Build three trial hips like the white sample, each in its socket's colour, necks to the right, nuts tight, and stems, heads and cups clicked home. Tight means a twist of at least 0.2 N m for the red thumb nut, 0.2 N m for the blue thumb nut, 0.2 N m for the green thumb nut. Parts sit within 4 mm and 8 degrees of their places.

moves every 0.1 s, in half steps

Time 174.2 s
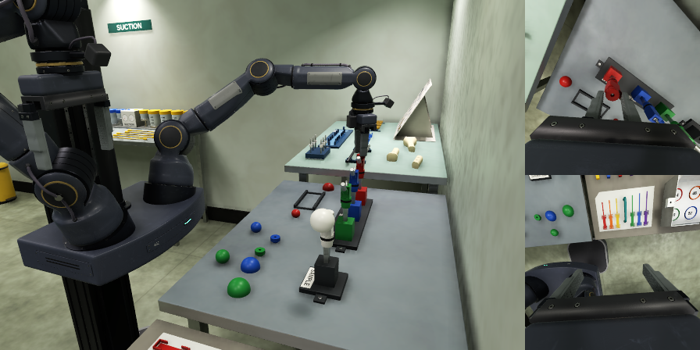C518 R424543390500600500461500408110e350497412 L574585530500600500519500402032e498523549

L498504500500444498500
L498508502500444498468
L498504500500466500500
hold
hold
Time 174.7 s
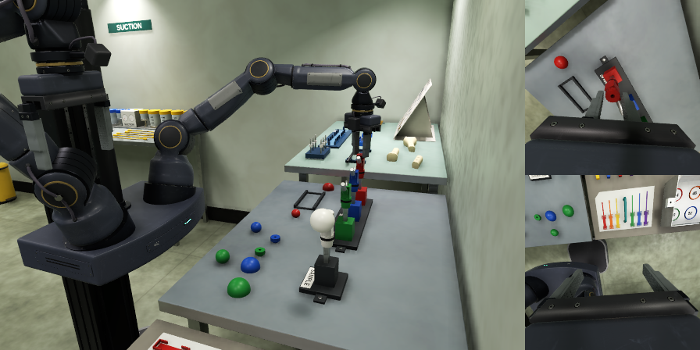C518 R424543390500600500461500408110e350497412 L574586530500600500551500414032e497523548

L498498502
hold
L498498502500506500500
L498498502500522500500
L498498502500532500500
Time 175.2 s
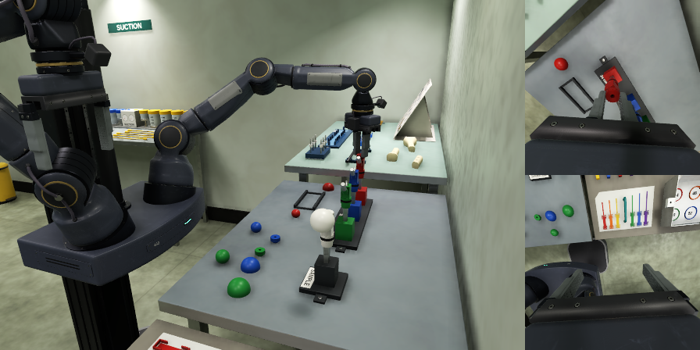C518 R424543390500600500461500408110e350497412 L574586530500600500549500413024e497523548

L498498502500522500500
hold
hold
L498498500500520500500
L498498500500536500500
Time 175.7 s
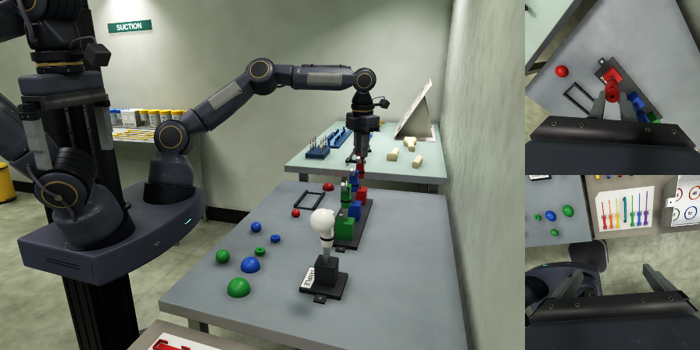C518 R424543390500600500461500408110e350497412 L574586531500600500533500406024e498523549

L498498500500528500500
hold
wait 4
L498500500
hold
hold
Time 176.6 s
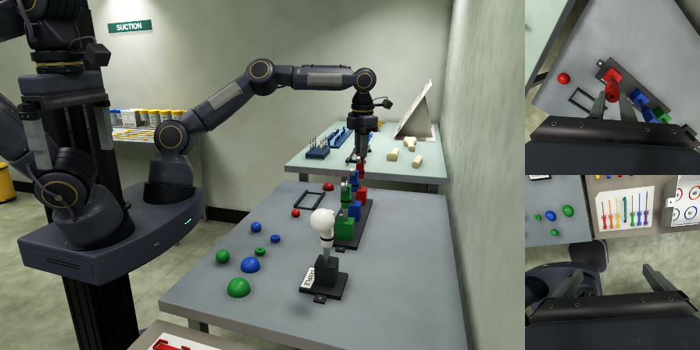C518 R424542390500600500461500408110e350497412 L574586531500600500522500402024e498523549

L498500500500514500500
L498500500500526500500
L498500500500530500500
L498500500500528500500
L498500500500520500500
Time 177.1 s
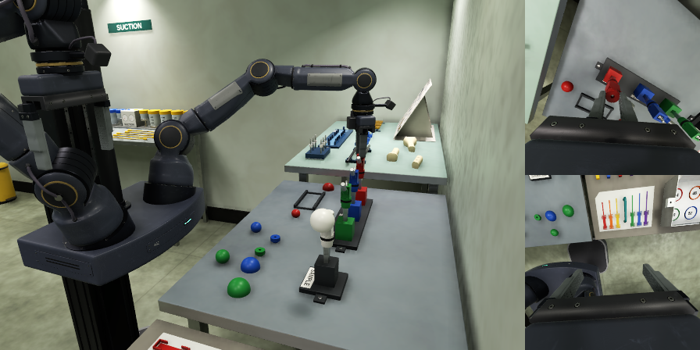C518 R424543390500600500461500408110e350497412 L574586531500600501503501400024e498524549

hold
hold
L498498500500502500516
hold
hold
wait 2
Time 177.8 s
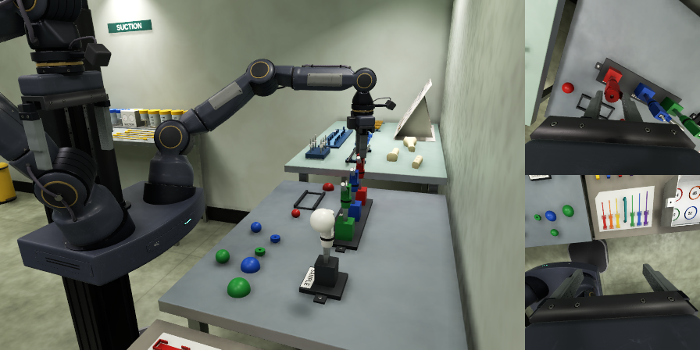C518 R424543390500600500461500408110e350497412 L574586530500600501501501400040e498524549

hold
hold
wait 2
L490488499
L480480498500498500500
L463480487500482500500
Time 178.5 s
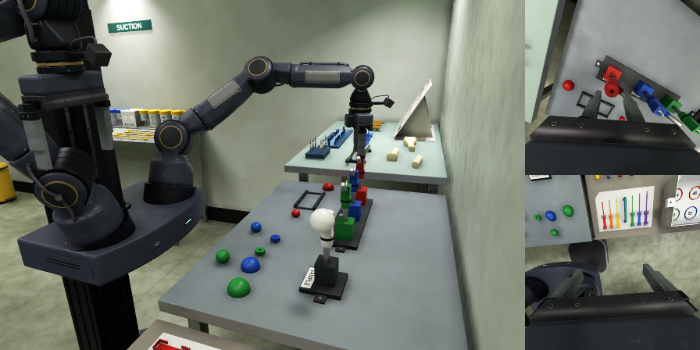C518 R424542390500600500461500408110e350497412 L571584530500600501502501400040e496522550

L448486474500460500506
L431500456500436498500
L420514443498420498500
L415526437498410500500
L417530437498406502500
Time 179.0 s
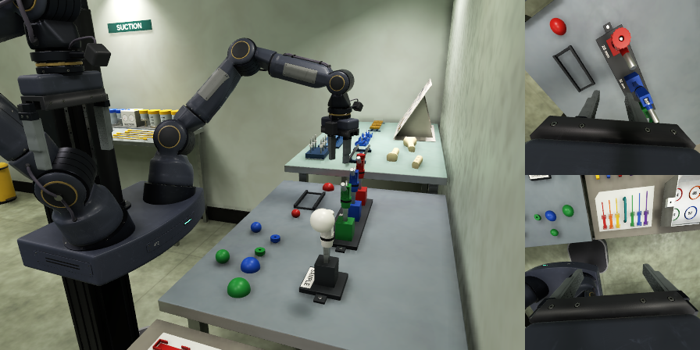C518 R424543390500600500461500408110e350497412 L552587516500600500564500423046e485508550

L421532437500404502500
L419534435500404502500
L421536435500404500500
L423538438500406500500
L423540436498404500500
